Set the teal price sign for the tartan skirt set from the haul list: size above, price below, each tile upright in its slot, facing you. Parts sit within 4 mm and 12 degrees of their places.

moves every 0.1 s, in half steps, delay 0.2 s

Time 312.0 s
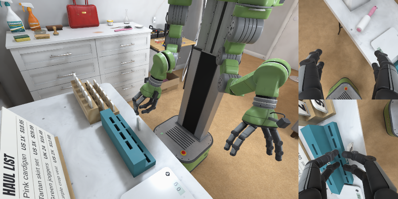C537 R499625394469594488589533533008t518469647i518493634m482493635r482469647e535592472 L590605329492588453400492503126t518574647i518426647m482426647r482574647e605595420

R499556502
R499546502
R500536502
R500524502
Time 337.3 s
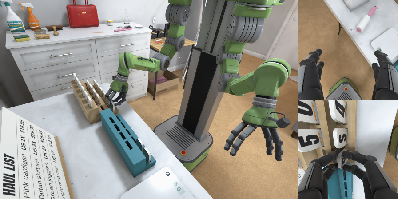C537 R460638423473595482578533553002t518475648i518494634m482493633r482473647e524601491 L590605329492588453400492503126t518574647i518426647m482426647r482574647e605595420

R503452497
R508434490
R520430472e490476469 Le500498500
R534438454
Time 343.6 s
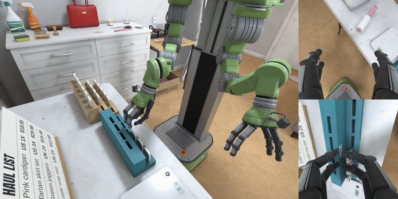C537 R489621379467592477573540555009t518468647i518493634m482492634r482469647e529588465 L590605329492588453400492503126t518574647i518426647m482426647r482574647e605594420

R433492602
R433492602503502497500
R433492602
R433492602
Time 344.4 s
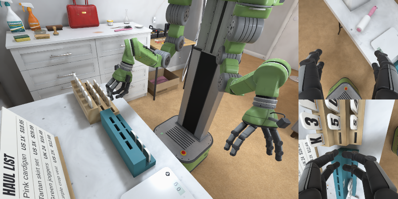C537 R462617419470593479575537554008t518469647i518493634m482492635r482469647e522594488 L590605329492588453400492503126t518574647i518426647m482426647r482574647e605594420

R434492599501502498500
R438490596501502498500
R439490594501502498500
R444492587
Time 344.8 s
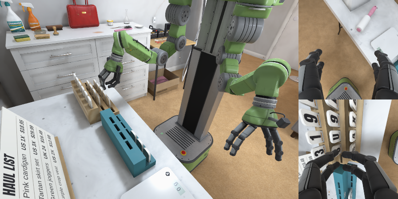C537 R446616442472594480577535554008t518469647i518493634m482492635r482469647e518594495 L590605329492588453400492503126t518574647i518426647m482426647r482574647e605594420

R446492582502500500500
R451494574502500500500
R456492569
R460494562
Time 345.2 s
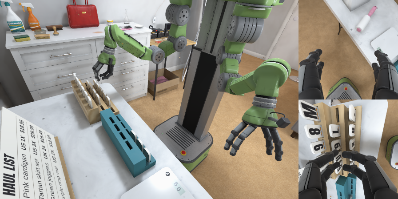C537 R436615457473594481577533554008t518469647i518493634m482492635r482469647e513592500 L590605329492588453400492503126t518574647i518426647m482426647r482574647e605594420

R463494557502502500500
R468496552
R473498546
R477502539
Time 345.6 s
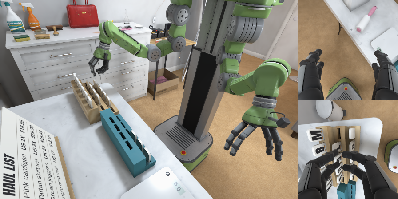C537 R427613470474595481578532554008t518469647i518493634m482492635r482469647e508591503 L590605329492588453400492503126t518574647i518426647m482426647r482574647e605594420

R481506532
R484512527500500500500
R488518519
R493520514
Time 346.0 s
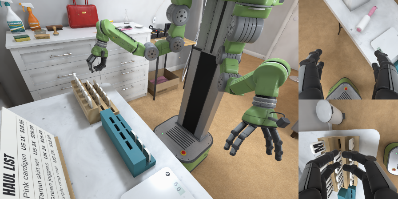C537 R423614477473595481578532554008t518469647i518493634m482492635r482469647e506591506 L590605329492588453400492503126t518574647i518426647m482426647r482574647e605594420

R498516507
R500510502
hold
hold
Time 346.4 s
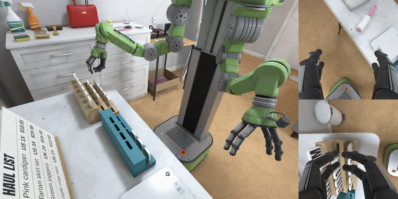C537 R422619479474595481578532554008t518469647i518493634m482492635r482469647e506592506 L590605329492588453400492503126t518574647i518426647m482426647r482574647e605594420

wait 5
R502498500
hold
hold
hold
R502510501
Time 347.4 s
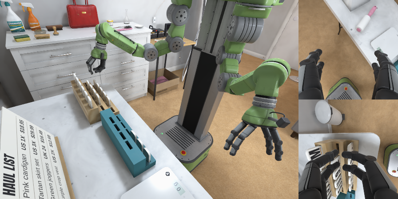C537 R422619479474595482578532554008t518469647i518493634m482492635r482469647e506592506 L590605329492588453400492503126t518574647i518426647m482426647r482574647e605594420

R502522500
R502538500
R502548500500498502500
R504556499
R502556500
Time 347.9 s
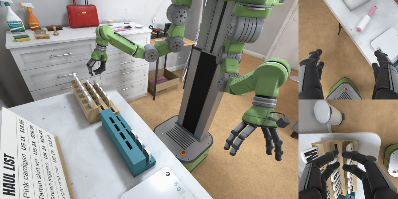C537 R422624478474595481578532554008t518469647i518493634m482492635r482469647e508596507 L590605329492588453400492503126t518574647i518426647m482426647r482574647e605594420

R500548502
R500536502
R502524500
R502514500
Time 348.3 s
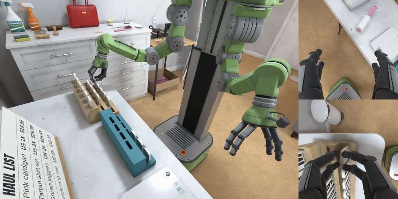C537 R422636478474595481577532554008t518469647i518493634m482492635r482469647e510600507 L590605329492588453400492503126t518574647i518426647m482426647r482574647e605594420

hold
R500500502
hold
hold
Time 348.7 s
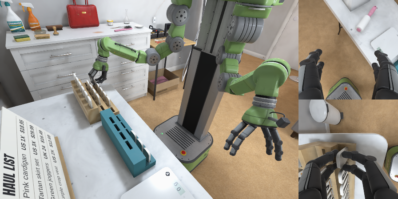C537 R422638478473595481577532554008t518469647i518493634m482492635r482469647e510601507 L590605329492588453400492503126t518574647i518426647m482426647r482574647e605594420

Rt500505500i500498499m500499499r500504500
Rt500504501r500503500
Rt500504500r500503500
Rt500504500r500503500
Rt500505500i500499499
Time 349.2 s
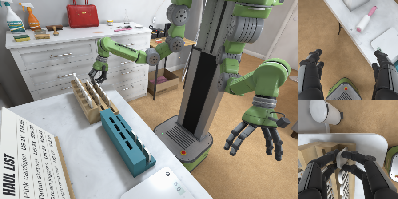C537 R422638478473595481577533554004t518472647i518492634m482492634r482472647e510601507 L590605329492588453400492503126t518574647i518426647m482426647r482574647e605594420

Ri500498498m500500499r500503500
Rr500503500
hold
Ri500496497m500498498
hold
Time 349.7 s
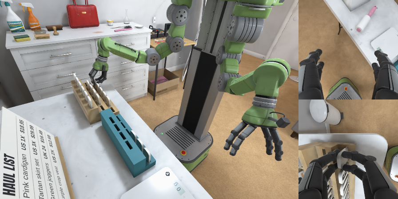C537 R422638478473595481577533554003t518474648i518493633m482493633r482473648e510601507 L590605329492588453400492503126t518574647i518426647m482426647r482574647e605594420

hold
R502488501
R502474501
R500448500
R502426500
R506412492
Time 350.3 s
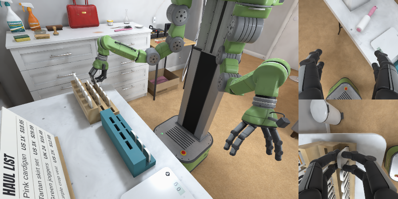C537 R422631478473595481577533554003t518473648i518493633m482492633r482473648e509599507 L590605329492588453400493503126t518574647i518426647m482426647r482574647e605594420

R514414484
R526430464
R540452445
R555474422498500500500
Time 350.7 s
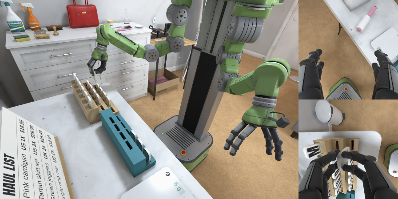C537 R424616475473594482577533554003t518473648i518493633m482492633r482473648e508592505 L590605329492588453400493503126t518574647i518426647m482426647r482574647e605594420

R564488410
R567496405498500500500
R567494405
R567496405498500500500
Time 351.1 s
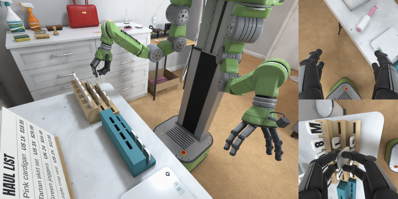C537 R436613457472594481577534554003t518473648i518493633m482492633r482473648e514592499 L590605329492588453400493503126t518574647i518426647m482426647r482574647e605594420

R567496405497500503500
R567496407
R567494407496500501500
R567494405496500501500
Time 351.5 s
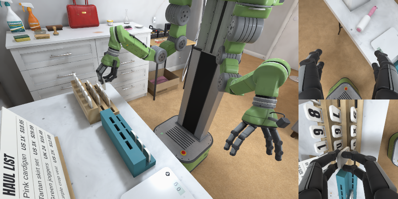C537 R451612434470593480577536553003t518473648i518493633m482492633r482473648e519591493 L590605329492588453400493503126t518574647i518426647m482426647r482574647e605594420

R565496407
R564496411499500502500
R561494414497500503500
R556494420
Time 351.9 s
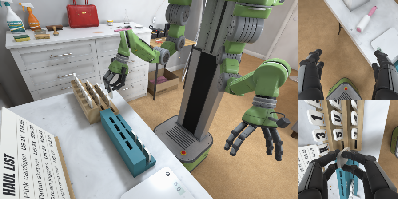C537 R463612417469593479577537553003t518473648i518493633m482492633r482473648e522590485 L590605329492588453400493503126t518574647i518426647m482426647r482574647e605594420

R554494427
R549496432498498500500e510494458 Le500498498
R544496437
R540496445498500500500
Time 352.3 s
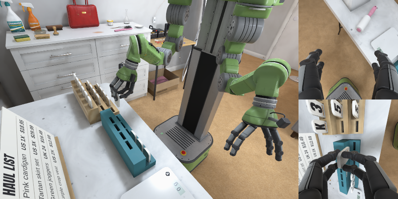C537 R474611401468592478576539552003t518473648i518493633m482492633r482473648e525587476 L590605329492588453400492503126t518574647i518426647m482426647r482574647e605594420

R537494449
R534498456498500500500
R529500462
R525504469
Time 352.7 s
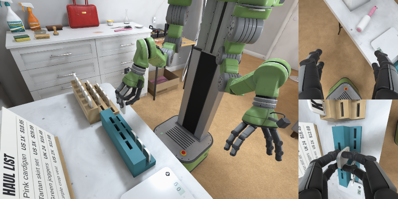C537 R482611388468592478576539552003t518473648i518493633m482492633r482473648e527584469 L590605329492588453400492503126t518574647i518426647m482426647r482574647e605594420

R520508472
R517512477
R513518484
R508518492
